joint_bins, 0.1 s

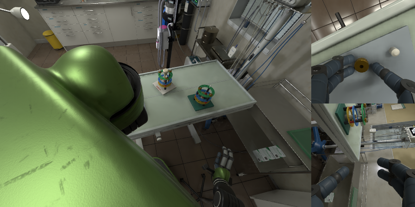R joints -24 -35 144 0 -68 0, 407 -71 198, 90 40 -17, 16 7 99, 49, tips 0 -34 145, 12 33 146, -12 33 146. L joints 88 36 57 32 -69 124, 149 855 28, -1 -2 -100, 79 61 -2, 29, tips 0 24 145, 12 -23 147, -12 -23 147. Torso joints 655. Base. Head 52 57. Camera 74 58 812, 34 43 -84, 79 -62 0

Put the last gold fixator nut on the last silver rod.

128 128 128 128 128 128 100 128 128 128 128 128 128 128 128 128 128 128 128 128 128 128 50 128 125 128 128 132 128 128 132 128 128 128 128 128 128 128
